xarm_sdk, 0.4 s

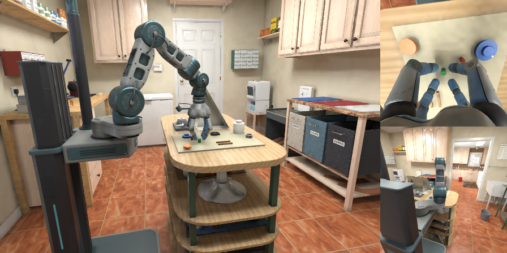R 472 -15 45, 0 0 -100, 79 61 0, 38, tips 0 -29 157, 29 0 157, 0 28 157, -28 0 157. Base. Camera 216 -1033 356, 20 95 -25, 98 -21 -2
arm.set_servo_cartesian([471.9, -14.8, 44.9, -179.8, -0.2, 127.6])
arm.set_gripper_position(202)
arm.move_thumb(0.0, -28.7, 157.3)
arm.move_index(28.7, 0.0, 157.1)
arm.move_middle(0.0, 28.4, 157.1)
arm.move_ring(-27.8, 0.0, 157.4)
base.move(0.0, 0.0, 0.0)

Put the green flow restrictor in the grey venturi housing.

arm.set_servo_cartesian([471.6, -14.2, 32.5, -179.9, -0.1, 127.6])
arm.set_gripper_position(124)
arm.move_thumb(0.0, -23.6, 155.8)
arm.move_index(22.2, 0.0, 154.9)
arm.move_middle(0.0, 21.9, 154.9)
arm.move_ring(-19.9, 0.0, 155.6)
